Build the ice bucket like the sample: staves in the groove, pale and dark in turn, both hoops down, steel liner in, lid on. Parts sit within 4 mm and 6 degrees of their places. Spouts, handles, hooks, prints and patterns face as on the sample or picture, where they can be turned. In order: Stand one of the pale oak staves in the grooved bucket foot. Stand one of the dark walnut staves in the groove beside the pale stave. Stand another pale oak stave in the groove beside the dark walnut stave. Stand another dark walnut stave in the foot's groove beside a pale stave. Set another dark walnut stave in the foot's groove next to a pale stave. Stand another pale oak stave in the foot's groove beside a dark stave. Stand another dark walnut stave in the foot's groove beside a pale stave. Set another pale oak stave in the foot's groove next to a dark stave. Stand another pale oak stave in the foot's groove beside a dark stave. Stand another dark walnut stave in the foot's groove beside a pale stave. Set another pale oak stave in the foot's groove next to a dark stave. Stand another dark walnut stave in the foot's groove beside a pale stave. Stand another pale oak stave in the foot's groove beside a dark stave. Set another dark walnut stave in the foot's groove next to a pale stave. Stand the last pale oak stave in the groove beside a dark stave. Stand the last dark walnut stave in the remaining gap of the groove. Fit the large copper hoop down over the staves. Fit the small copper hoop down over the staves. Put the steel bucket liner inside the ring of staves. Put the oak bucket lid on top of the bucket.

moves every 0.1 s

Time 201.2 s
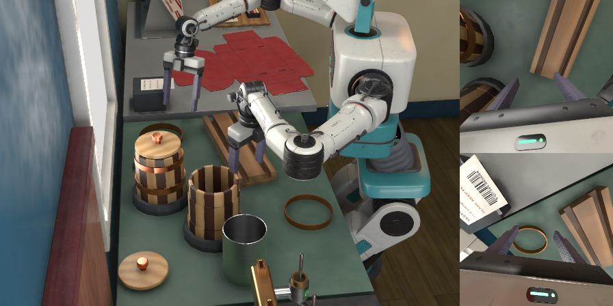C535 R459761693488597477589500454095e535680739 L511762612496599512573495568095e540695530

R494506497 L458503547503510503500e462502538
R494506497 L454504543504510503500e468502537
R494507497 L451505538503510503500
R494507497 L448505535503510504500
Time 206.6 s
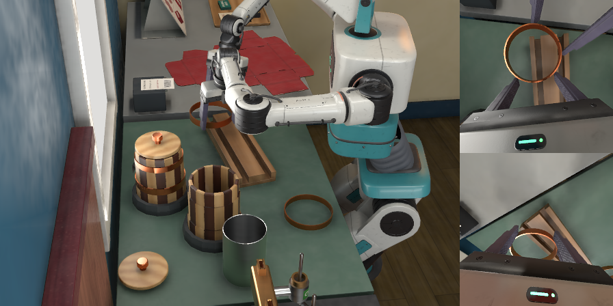C535 R496760694487597479587501450095e552667759 L494760666490597522593501538095e514695577

R531498500 L530497510
R520498498 L519497507
R510499497 L509498506
R504499496
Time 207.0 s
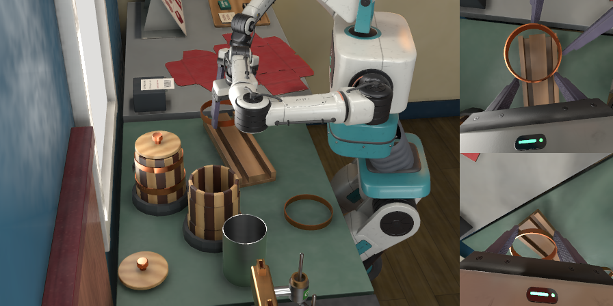C535 R503759695487597479587501450095e557667764 L501759667490597522593501538095e514695577

hold
hold
B499500497
B495500489
B491500479
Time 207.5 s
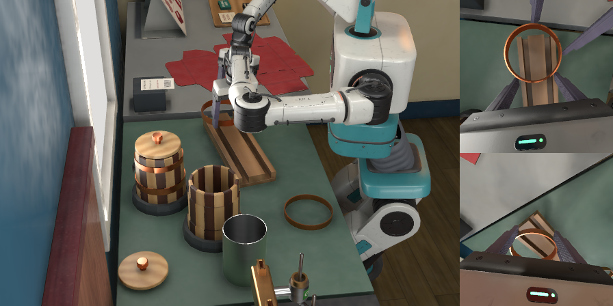C535 R504759697487597479586500449095e560667764 L502759669491597523593500536095e514695579

B486500467
R502499496 L501498505 B482501457
B478501448
R502499496 B475501440
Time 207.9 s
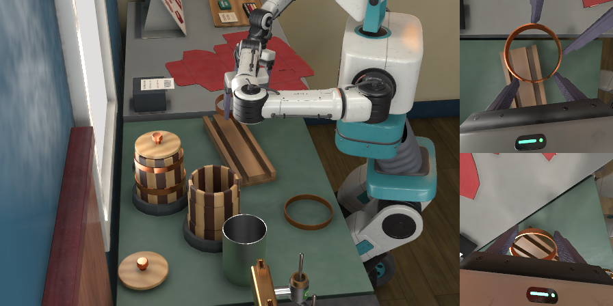C535 R519759709485597481579500439095e582667768 L513759681494597523597500524095e513695590

L502498505 B472502433
B470502428
B469502425
B469502424
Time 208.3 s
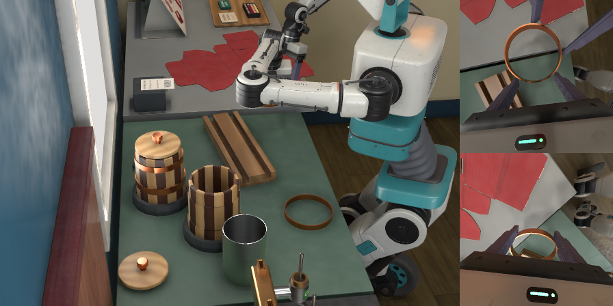C535 R547759724481597484564500423095e622667769 L536759698499597524600500503095e516695610

B468503424
L502498504 B469503426
B471502429
L502498504 B473501435
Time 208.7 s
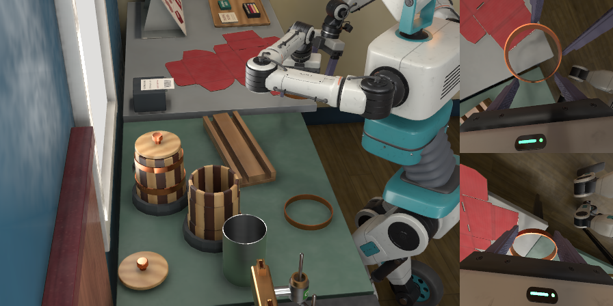C535 R580759733478597489544500410095e663667760 L563759711505597524598500480095e523695629

B476501442
B479501449
L502498503 B483501458
L502498503 B487501469
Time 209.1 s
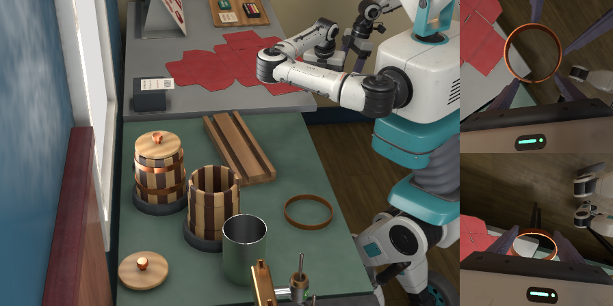C535 R603759735476597493529500404095e689667748 L583759716508597522593500464095e530695642

B492500480
R496499495 B496500491
L502498503 B495500502
B487500512
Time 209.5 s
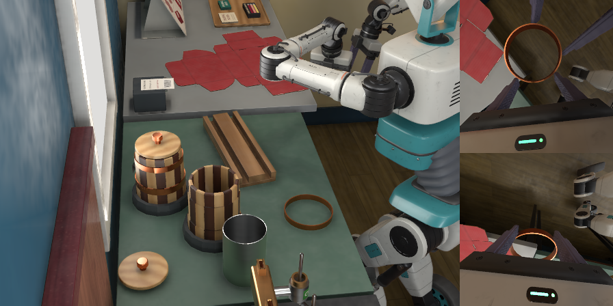C535 R608759735476597494526500403095e695667744 L587759716509597522592500461095e533695643

B475499520
B463499528
R498498494 L503498502 B453499536
B446498542
